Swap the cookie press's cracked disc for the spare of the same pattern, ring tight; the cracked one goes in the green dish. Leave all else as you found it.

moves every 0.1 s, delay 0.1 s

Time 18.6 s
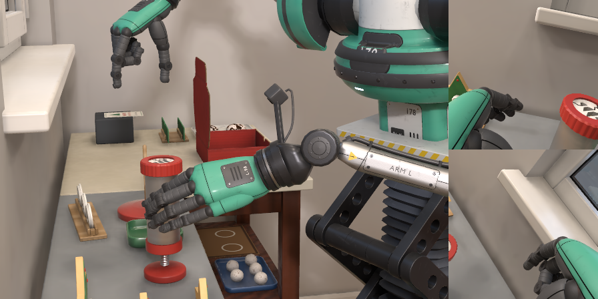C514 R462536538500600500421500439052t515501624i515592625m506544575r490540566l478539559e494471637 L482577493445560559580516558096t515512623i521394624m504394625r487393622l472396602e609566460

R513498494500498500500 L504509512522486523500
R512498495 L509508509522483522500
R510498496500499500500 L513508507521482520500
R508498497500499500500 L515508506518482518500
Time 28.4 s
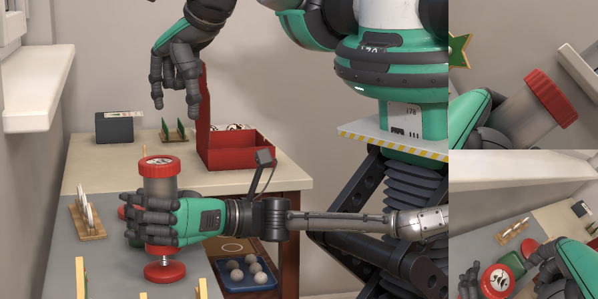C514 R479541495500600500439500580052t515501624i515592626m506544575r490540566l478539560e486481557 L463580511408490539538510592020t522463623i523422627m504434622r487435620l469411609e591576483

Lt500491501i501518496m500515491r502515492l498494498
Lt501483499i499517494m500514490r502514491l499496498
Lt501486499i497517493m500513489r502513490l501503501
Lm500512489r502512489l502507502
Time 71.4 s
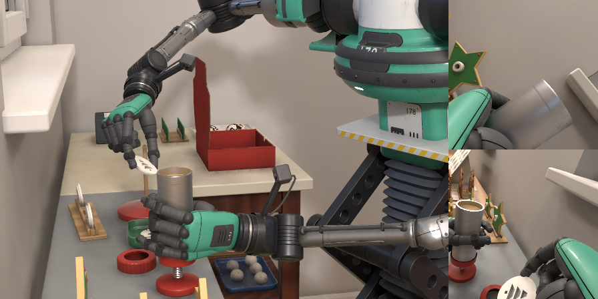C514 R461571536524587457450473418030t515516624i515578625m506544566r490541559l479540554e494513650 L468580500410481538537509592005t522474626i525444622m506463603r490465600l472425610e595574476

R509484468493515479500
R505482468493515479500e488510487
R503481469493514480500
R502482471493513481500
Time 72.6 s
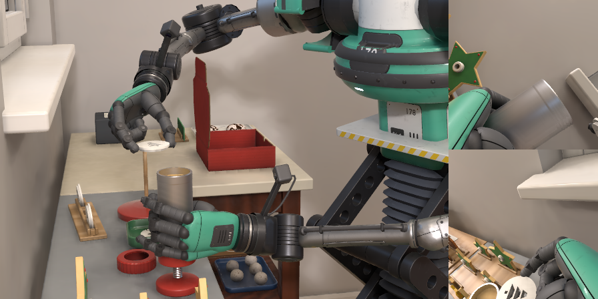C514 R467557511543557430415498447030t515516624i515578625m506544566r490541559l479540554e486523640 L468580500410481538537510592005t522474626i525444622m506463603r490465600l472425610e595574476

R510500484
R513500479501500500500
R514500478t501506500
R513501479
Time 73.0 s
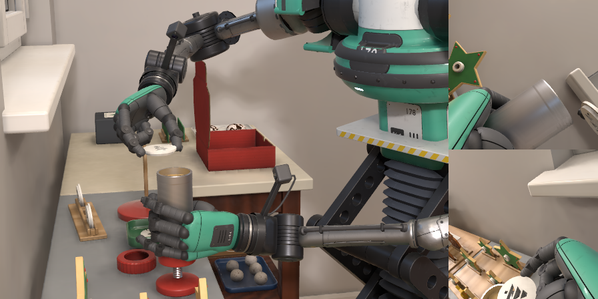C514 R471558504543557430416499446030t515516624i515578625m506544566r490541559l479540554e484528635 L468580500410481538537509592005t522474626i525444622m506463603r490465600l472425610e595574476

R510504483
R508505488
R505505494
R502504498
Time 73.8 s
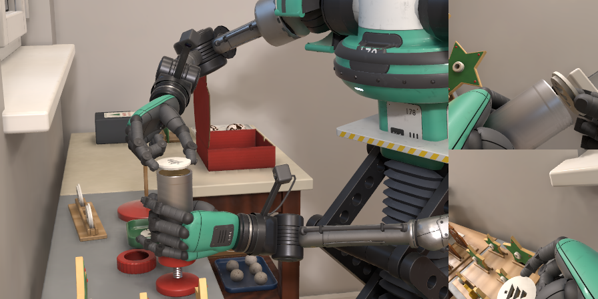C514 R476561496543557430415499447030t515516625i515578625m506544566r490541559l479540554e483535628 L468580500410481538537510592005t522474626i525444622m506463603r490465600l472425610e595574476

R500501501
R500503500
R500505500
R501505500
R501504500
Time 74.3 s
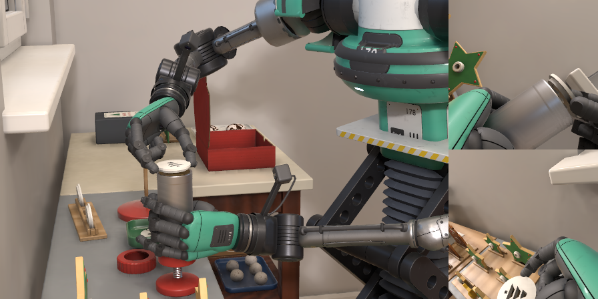C514 R476562496543557430415499447030t515516625i515578625m506544566r490541559l479540554e483536628 L468580500410481538537509592005t522474626i525444622m506463603r490465600l472425610e595574476

R500503500
hold
hold
hold
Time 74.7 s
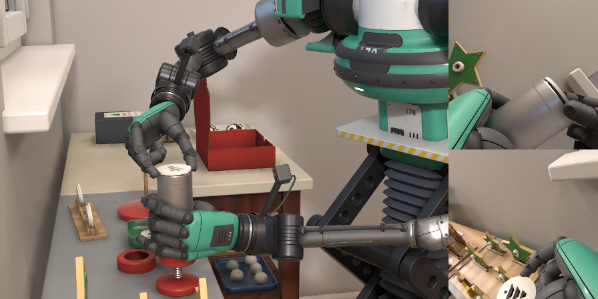C514 R476563496543557430415499447030t516515625i515577626m506544566r490541559l479540554e483536628 L468580500410481538537509592005t522474626i525444622m506463603r490465600l472425610e595574476

hold
hold
R500501500
hold
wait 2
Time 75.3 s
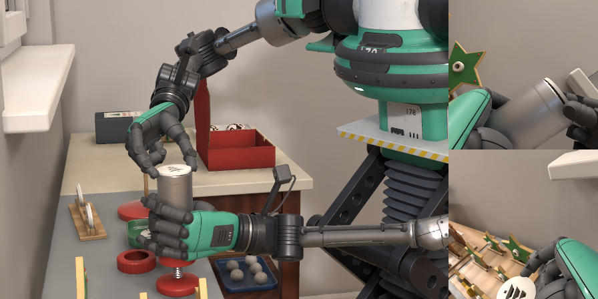C514 R476564496543557430415499447030t517515625i515577626m506544566r490541559l479540554e483537628 L468580500410481538537509592005t522474626i525444622m506463603r490465600l472425610e595574476

Rt499503500i500497500
Rt499500500i500499500
Rt500499500i500501500
Rt500499500i500502500
Rt500498500i500503500
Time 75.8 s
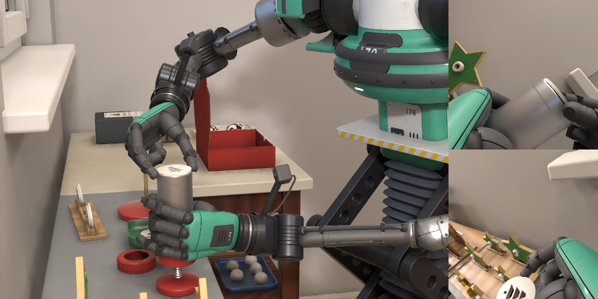C514 R476564496543558430415499447032t517514625i515578626m506544566r490541559l479540554e483537628 L468580500410481538537510592005t522474626i525444622m506463603r490465600l472425610e595574476

Rt500497500i500503500
Rt499491500i500508500m500500503r500500502l500500502
Rt499488500i500512500m500500505r500498503l500500503
Rt499491500m500500506r500498504l500500503
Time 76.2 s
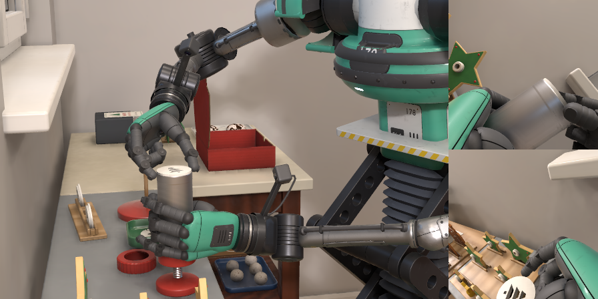C514 R476564496543558430415499447038t517510625i515582626m506544567r490541560l479540554e483537628 L468580500410481538537509592005t522474626i525444622m506463603r490465600l472425610e595574476

Rm500500505
Rr500500502l500500502
Rr500500502
Rm500500501
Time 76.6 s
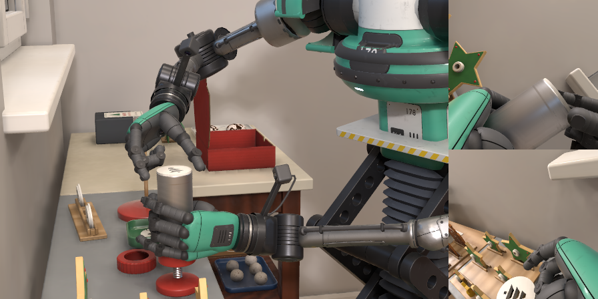C514 R476564496543558430415499447052t516501625i515592626m506543573r491540564l478540558e483537628 L468580500410481538537510592005t522474626i525444622m506463603r490465600l472425610e595574476

R500499501r500501502l501499502
R498496503
R496492507l500499501
R494491511501499501500
R492492514503498503500
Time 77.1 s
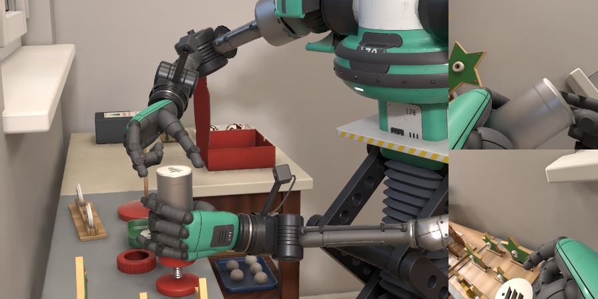C514 R475562498543558430415499447052t515501625i515592626m506543574r491540566l479539560e483535629 L468580500410481538537509592005t522474626i525444622m506463603r490465600l472425610e595574476

R490499514506496507500
R490511512511493511500
R491520509514491514500
R492526508516489516500
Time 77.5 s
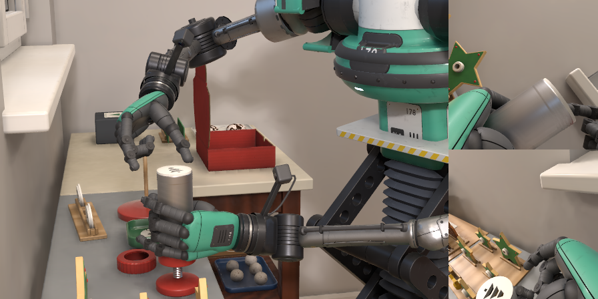C514 R471563503541568439419496441052t515501625i515592626m506543574r491541566l478539560e482529632 L468580500410481538537510592005t522474626i525444622m506463603r490465600l472425610e595574476

R492529507517488517500e493498488
R491529507517489517500e492498486
R491529508517489517500e494502488
R492529508518489517500e494505486
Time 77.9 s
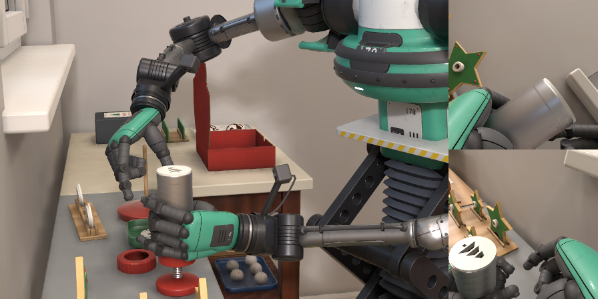C514 R466576507529589464431493428052t516501625i515592626m506543574r491541566l478539560e480529627 L468580500410481538537509592005t522474626i525444622m506463603r490465600l472425610e595574476

R490527509517489517500
R489524510516490516500
R490522510513492513500
R492521508509494509500
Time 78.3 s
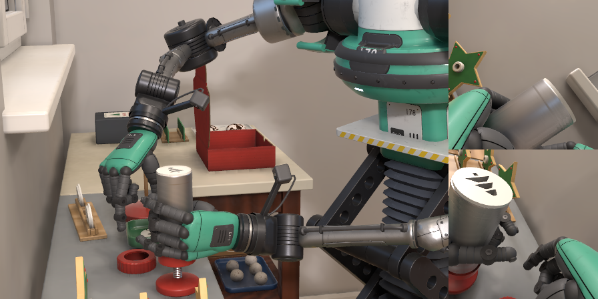C514 R461589512509599491445497416052t516501625i515592626m506543574r491541566l478539560e478531622 L468580500410481538537509592005t522474626i525444622m506463603r490465600l472425610e595575476

R495519506505497505500
R498514503
R500509501500500501500
hold
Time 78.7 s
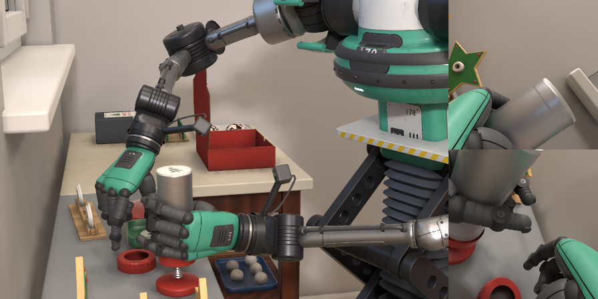C514 R458597515500600500450500413052t516501625i515592626m506543574r491541566l478539560e478532620 L468580500410481538537510592005t522474626i525444622m506463603r490465600l472425610e595575476

hold
hold
hold
R502504500
R503510501
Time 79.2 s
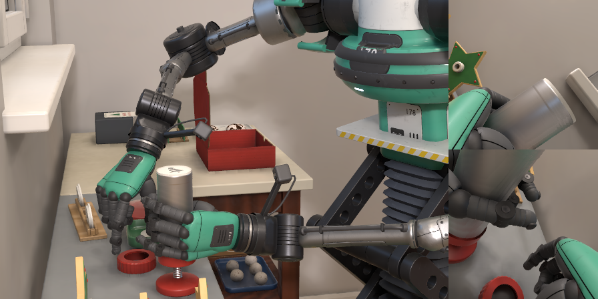C514 R458598515500600500450500413052t516501625i515592626m506543574r491541566l478539560e478533620 L468580500410481538537510592005t522474626i525444622m506463603r490465600l472425610e595575476

R503515501
R502516501
R501514500
R500509500
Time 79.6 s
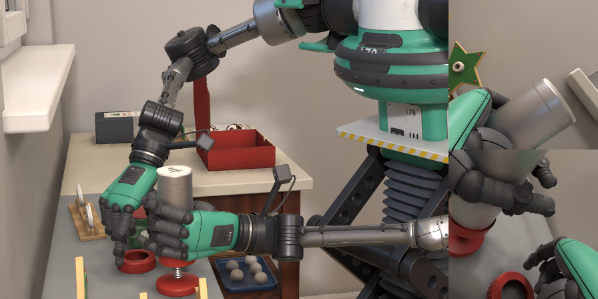C514 R459604515500600500450500413052t516501625i515592626m506543574r491541566l478539560e479535619 L468580500410481538537510592005t522474626i525444622m506463603r490465600l472425610e595575476

R500505501
hold
hold
hold
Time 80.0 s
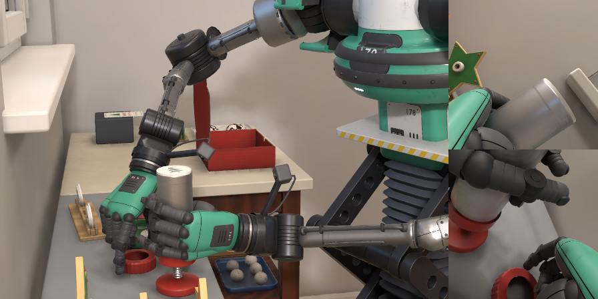C514 R459607516500600500450500413052t516501625i515592626m506543574r491541566l478539560e479536619 L468580500410481538537510592005t522474626i525444622m506463603r490465600l472425610e595575476

hold
Rt499501500i500498500
Rt499507500i500493500
Rt500510500i500489500
Rt500510500
Rt500502500i500496500
Rt500505500i500493500
Rt501523497i502476496m500500497r499500497l501500498
Rt503540491i504461489
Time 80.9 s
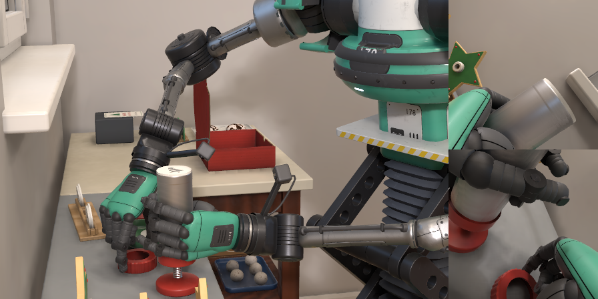C514 R459606516500600500450500413039t515508625i515582626m506543574r491541566l478539560e479536619 L468580500410481538537509592005t522474626i525444622m506463603r490465600l472425610e595575476

R501499500t503545488i505457486m500500497r500500497l501501497
R501496500t504546487i506456485m500500497r500500497
R500491500t503541489i502459487m500500497l501500498
R500481500500498500500t509537491i493461488m500500497r500500497l500500498
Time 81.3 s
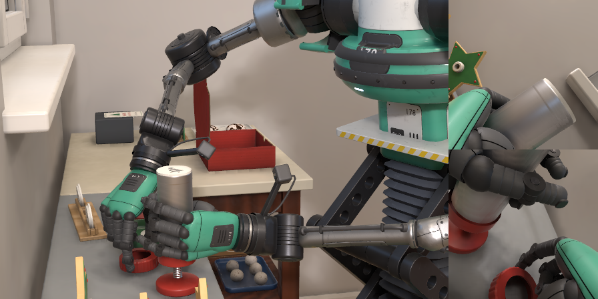C514 R459605515500600500450500413035t510512624i523581626m506543570r490541562l479540556e479536619 L468580500410481538537510592005t522474626i525444622m506463603r490465600l472425610e595575476

R501471500500495500500t510531494i499467492m500500497r500500497l500500498e496484505
R503461500500487500500t505524496i504477496m500500497l500500498
R505455501500478499500t500517498i503483498m500500497r500501497l500501498
R508453502500468499500t498513499i503488499m500500497l500501498
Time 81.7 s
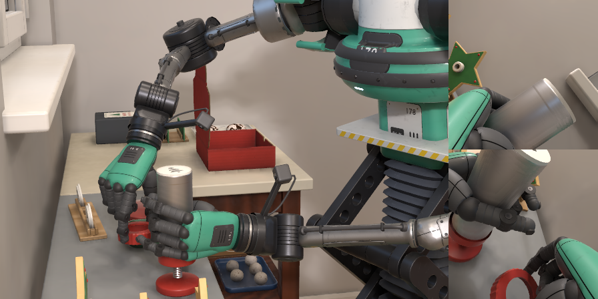C514 R460592516499600500463500407038t518510625i513581625m506544566r490540559l479540554e478530621 L468580500410481538537509592005t522474626i525444622m506463603r490465600l472425610e595574476

R510453502500460499500t497509499i502491499r500501498l500501498
R510454501500457499500m500501498r500501498
R510454500500456499500t499515499i501486499m500501499r499501499l500501499
R511453501500456499500t501524498i502478497m500501500
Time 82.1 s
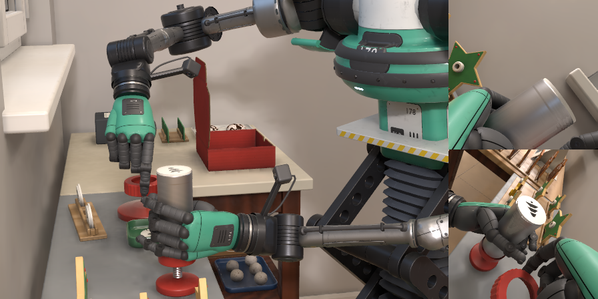C514 R464572516499600500520500402039t515509624i515582625m506544563r490542556l478541552e476522622 L468580500410481538537510592005t522474626i525444622m506463603r490465600l472425610e595574476

R512454500500456499500t502530495i503471494
R513460497500455499500r500501500
R515468492500455499500e489491455
R518479485501456499500t502528495m500500499e492492448
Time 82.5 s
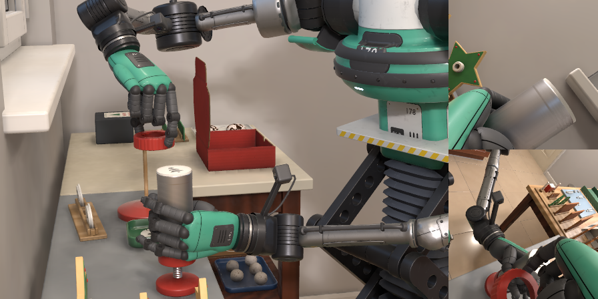C514 R469554516500600499576500435038t515510624i515582625m506545563r490542556l478542551e472520610 L468580500410481538537509592005t522474626i525444622m506463603r490465600l472425610e595574476

R521489478501456499500t502526496i503473495e496495441
R520497473501456499500t501524497i502476496e502497436
R516502471501456500500t500521498i502478497r500501499e508494434
R509506471500456500500t500520498i502480497e513481435
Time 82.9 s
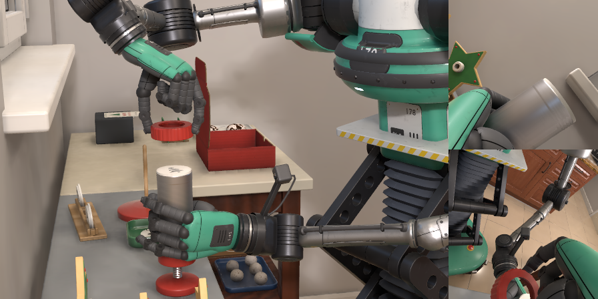C514 R477550506501600500600499495038t515510624i514582625m506545563r490543556l478542551e470517586 L468580500410481538537509592005t522474626i525444622m506463603r490465600l472425610e595574476

R502509472500457500500t500519498i502481498e518471436
R498510478500459501500t501521497i502480497e522470445
R497510485500463501500t502524497i503477496e523474456
R497506493500472501500t502525497i503475496e518478472
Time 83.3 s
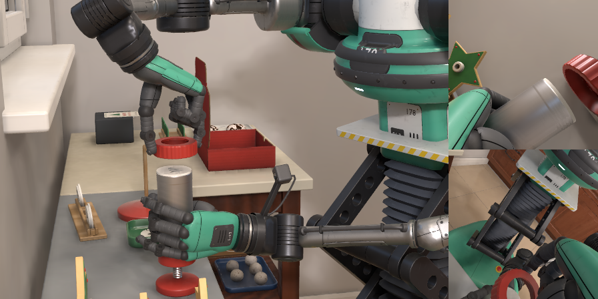C514 R478555496501600500583499555038t515510624i515582625m506545563r490543556l478542551e478507560 L468580500410481538537509592005t522474626i525444622m506463603r490465600l472425610e595575476

R499504498500481501500t502526496i503474495e511486486
R500502500500490500500
R500501501500497500500t502527496i502473495
hold
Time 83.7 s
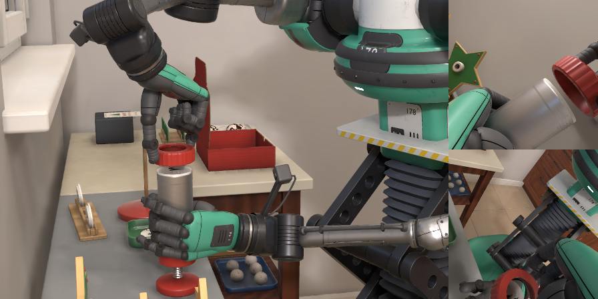C514 R478556494501600501568499574038t515510624i516581625m506545563r490543556l478542551e484501552 L468580500410481538537510592005t522474626i525444622m506463603r490465600l472425610e595574476

hold
R501499500t502526496i502474495
hold
R501499500t503525497i502475496
R502499500
hold
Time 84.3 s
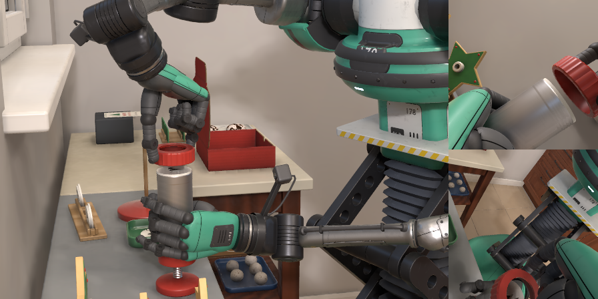C514 R478556494500600501568499573038t515510624i515581625m506545563r490543556l478542551e484501552 L468580500410481538537510592005t522474626i525444622m506463603r490465600l472425610e595574476

hold
hold
R500501500
R500503500
R501504501
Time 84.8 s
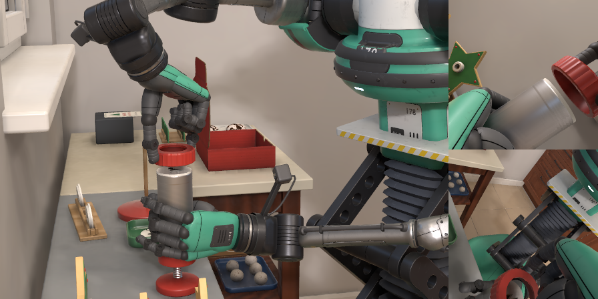C514 R478557494500600500568499573038t516510625i515581625m506545563r490543556l478542551e484501552 L468580500410481538537510592005t522474626i525444622m506463603r490465600l472425610e595574476

R501505501t501525497i502476496
R501505501
R501505500
R501504500
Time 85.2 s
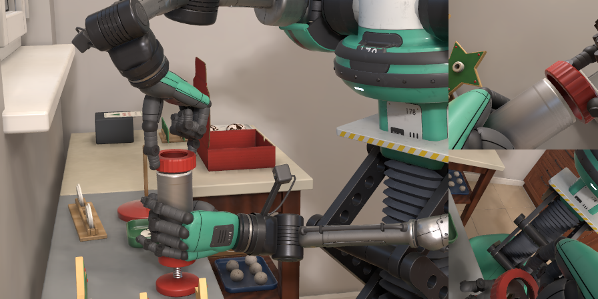C514 R478559495500600501568499573038t516510625i515581625m506545563r490543556l478542551e483502552 L468580500410481538537510592005t522474626i525444622m506463603r490465600l472425610e595574476

R500504500
R500505501t500526496i502475495
R501505501
R501505500
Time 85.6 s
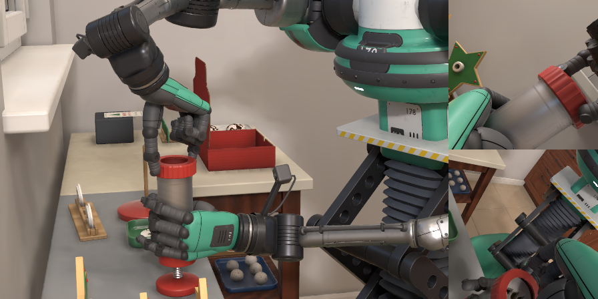C514 R478561495500600501568499573038t515510625i514581625m506545563r490543556l478542551e483504552 L468580500410481538537509592005t522474626i525444622m506463603r490465600l472425610e595574476

R500505500
Rt501524497i503476496
R501499500
hold
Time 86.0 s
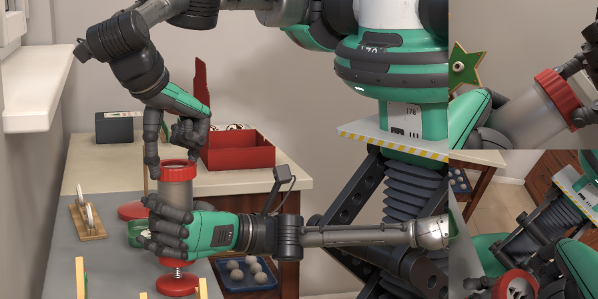C514 R478562495500600500568500573038t515510624i514581625m506545563r490543556l478542551e483504552 L468580500410481538537509592005t522474626i525444622m506463603r490465600l472425610e595574476

hold
hold
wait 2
R501500500500506500500
R501500500500513500500
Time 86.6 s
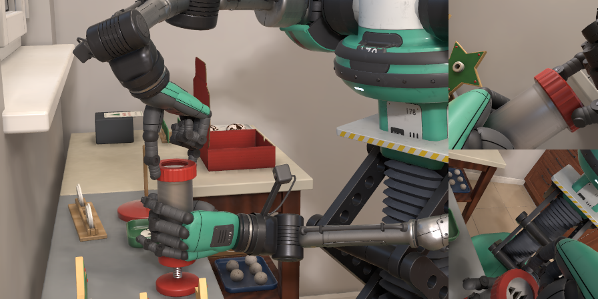C514 R478562494500600500569500573038t515509625i515581625m506545563r490543556l478542551e483504552 L468580500410481538537509592005t522474626i525444622m506463603r490465600l472425610e595574476

R500500501500521500500
R500500501500530500500
R500501501500541500500e483500530
R500501500499550500500
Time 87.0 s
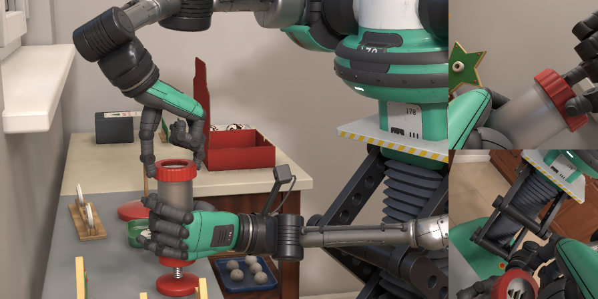C514 R478562495500600501591500542038t514509624i515581625m506545563r490543556l478542551e480506557 L468580500410481539537509592005t522474626i525444622m506463603r490465600l472425610e595574476

R500501500499554500500t502525496e480498551
R500501501499554500500
R501501501500554500500e488493554
R501502501499555500500
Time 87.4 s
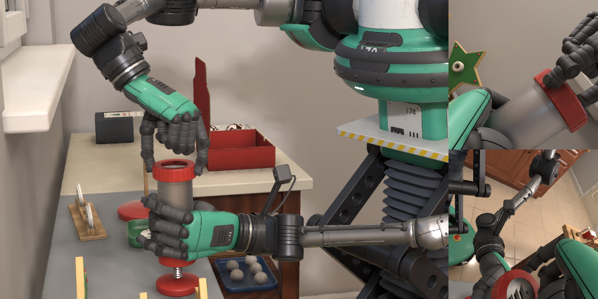C514 R478562494500600501594501465038t514510624i515581625m506545563r490543556l478542551e472505577 L468580500410481539537510592005t522474626i525444622m506463603r490465600l472425610e595574476

R500502501499554500500t502524497e497484545
R500501501499552500500t503522498i503478497
R500502501500546501500t503521498i502479497e506464522
R500502502500538501500
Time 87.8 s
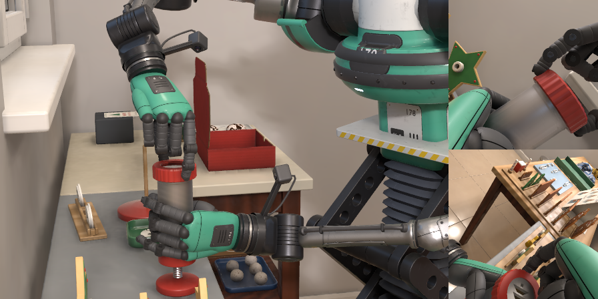C514 R478562494501600500541500409038t513510624i516581625m506545563r490543556l478542551e470498595 L468580500410481539537510592005t522474626i525444622m506463603r490465600l472425610e595575476

R500502502500534501500t504524497i501477496e511459498
R500502502500533501500 L500499499
R500502503501530501500e511471491
R500502502501529501500e503493495
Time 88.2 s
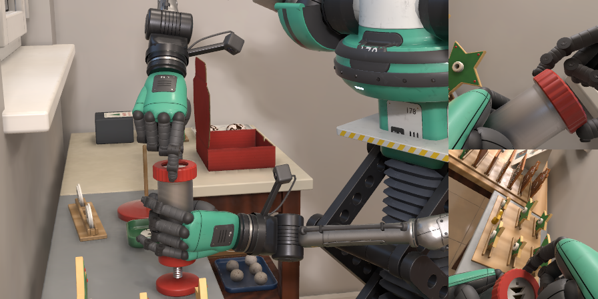C514 R479562494501600499491499400038t514510624i514582625m506545563r490543556l478542551e474480596 L468580500410481539537510592005t522474626i525444622m506463603r490465600l472425610e595574476

R500502502501530501500e496510497
R500502502501538501500t504523497i503474496e493518492
R500502501501549501500
R500502501501554502500
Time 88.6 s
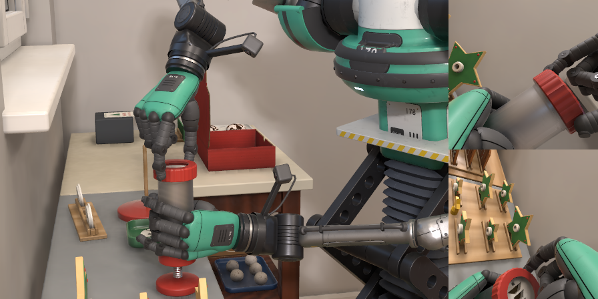C514 R478562494501600499442500418038t515511624i515583625m506545563r490543556l478542551e474482594 L468580500410481538537510592005t522474626i524444622m506463603r490465600l472425610e595574476

R500501500502555502500e507498452
R500501500502555501500t502524496i503473495e511498449
R500501501502555501500
R500501501502555502500e514510452
